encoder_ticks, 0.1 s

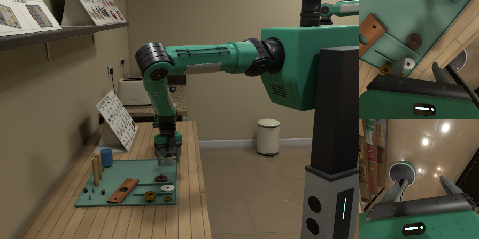R joints 16 115 -4 125 118 -87 29, 374 -445 1349, 0 0 -100, 0 -100 0, 110. L joints 44 96 -90 122 66 -49 34, 291 508 959, 0 0 -100, -1 -100 0, 74. Torso joints 839. Camera -974 1066 1555, 86 -42 -29, -44 -90 -3
2234,3362,2004,3468,3389,1059,2384,110,2547,3146,1020,3436,2794,1494,2434,74,839

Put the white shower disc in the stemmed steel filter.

2231,3362,2006,3467,3389,1059,2384,110,2562,3174,931,3413,2773,1565,2319,74,839
